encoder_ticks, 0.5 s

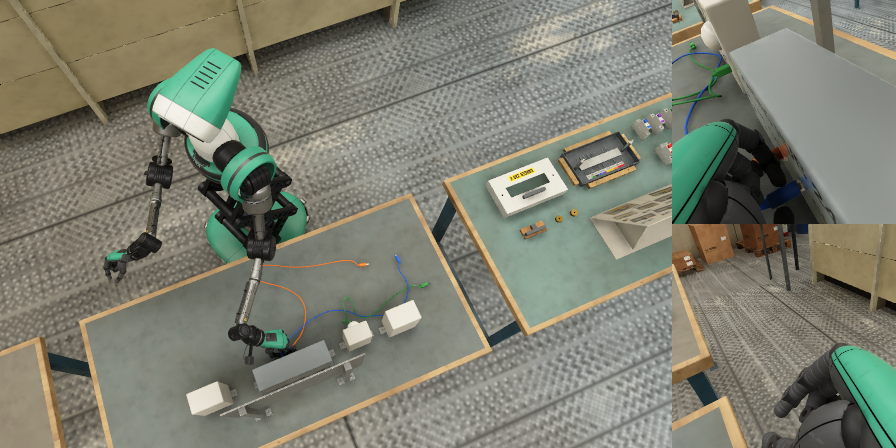R joints 44 -12 -47 78 -32 -95 124, 596 56 167, 67 23 -71, 35 -94 3, 6, tips 15 32 125, 16 62 125, 6 44 74, -10 40 66, -21 39 59. L joints 23 21 32 76 -41 -99 110, 349 666 31, 13 36 -92, 85 -51 -8, 8, tips 14 -31 107, 18 -63 108, 7 -45 63, -10 -43 56, -22 -41 51. Torso joints 323. Base. Camera 375 984 1948, -25 -26 -93, -71 71 -1
2552,1915,1509,2933,1685,962,3454,6,15,32,125,16,62,125,6,44,74,-10,40,66,-21,39,59,2312,2286,2408,2916,1581,921,3302,8,14,-31,107,18,-63,108,7,-45,63,-10,-43,56,-22,-41,51,323,0,0,2048

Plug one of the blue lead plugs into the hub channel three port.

2551,1916,1510,2935,1685,961,3453,6,15,32,125,15,62,125,6,44,73,-10,40,66,-21,39,59,2270,2243,2407,3070,1556,838,3249,7,15,-32,106,18,-64,109,7,-44,67,-10,-43,59,-22,-40,53,323,0,0,2048
